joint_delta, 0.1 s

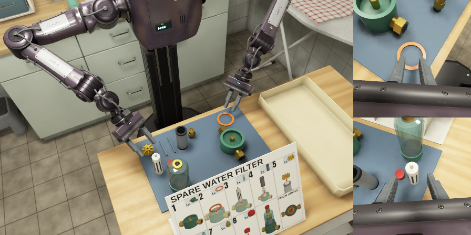R joints 45 89 -67 127 -26 -13 -96, 481 -253 142, 61 35 -71, 50 -87 0, 56. L joints 54 78 -90 128 -26 -11 -119, 384 138 62, 32 -56 -76, -87 -50 0, 26. Torso joints 758. Base. Camera 1099 -322 1046, -60 19 -78, 38 92 -7

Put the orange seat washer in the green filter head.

R501497501498498499501500 L495484498486505498495500 B500500500
